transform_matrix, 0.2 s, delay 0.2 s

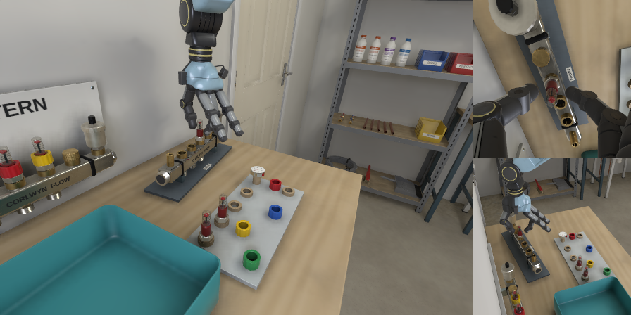R 861 -117 126, 0 0 -100, -99 12 0, 39, tips 0 -32 176, 30 124 158, 0 30 178, -30 125 157. Camera 383 385 378, 50 -74 -45, -80 -59 7
matrix: -0.115 -0.993 0.004 0.861 -0.993 0.115 -0.004 -0.117 0.003 -0.005 -1.000 0.126; gripper: 0.039; thumb: 0.000 -0.032 0.176; index: 0.030 0.124 0.158; middle: 0.000 0.030 0.178; ring: -0.030 0.125 0.157

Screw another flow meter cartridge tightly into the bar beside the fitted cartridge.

matrix: 0.040 -0.999 -0.003 0.851 -0.999 -0.040 -0.002 -0.109 0.002 0.003 -1.000 0.168; gripper: 0.031; thumb: 0.000 -0.027 0.176; index: 0.030 0.125 0.157; middle: 0.000 0.025 0.178; ring: -0.030 0.124 0.157
